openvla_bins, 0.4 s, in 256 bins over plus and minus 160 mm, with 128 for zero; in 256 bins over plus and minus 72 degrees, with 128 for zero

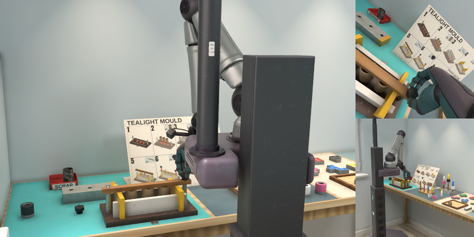R 24 192 1347, -1 98 18, -38 -17 91, 23, tips 14 27 124, 24 65 125, 6 66 125, -10 41 57, -22 41 52. Base. Camera 565, 1 -98 -19

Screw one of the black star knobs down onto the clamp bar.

128 128 127 128 159 134 22 128 128 128 128 128 128 128 128 128 128 129 127 128 128 128 128 128 128
